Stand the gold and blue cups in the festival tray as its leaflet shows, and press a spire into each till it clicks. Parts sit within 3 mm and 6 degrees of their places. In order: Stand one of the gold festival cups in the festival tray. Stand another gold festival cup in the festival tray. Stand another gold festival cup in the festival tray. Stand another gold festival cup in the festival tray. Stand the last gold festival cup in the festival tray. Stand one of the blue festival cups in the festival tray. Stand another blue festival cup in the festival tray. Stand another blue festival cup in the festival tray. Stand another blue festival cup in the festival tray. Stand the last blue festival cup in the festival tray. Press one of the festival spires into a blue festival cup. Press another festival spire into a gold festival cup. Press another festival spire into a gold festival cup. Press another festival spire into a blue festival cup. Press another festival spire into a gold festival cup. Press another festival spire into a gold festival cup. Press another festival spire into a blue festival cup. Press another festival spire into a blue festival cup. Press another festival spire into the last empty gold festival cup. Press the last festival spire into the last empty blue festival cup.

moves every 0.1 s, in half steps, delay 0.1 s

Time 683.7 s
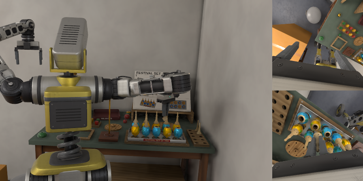C512 R539599557500600501427501431010e546537485 L346534572500600500597500525110e321506510

R469526495
R487518498
hold
hold
hold
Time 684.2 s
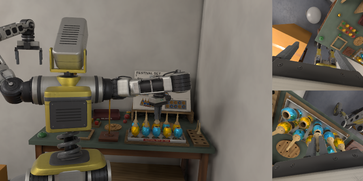C512 R532603555499600501427500431010e546537485 L346534572500600500597500525110e321506510

hold
hold
R502500501
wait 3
R498516499
R498530499
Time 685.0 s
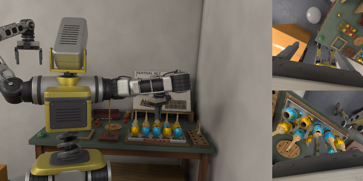C512 R532604556499600500427500431010e547537485 L346534572500600500597500525110e321506510

R500528500
R500520500
R500516500e503510500
R500514500e503510500
R500516500
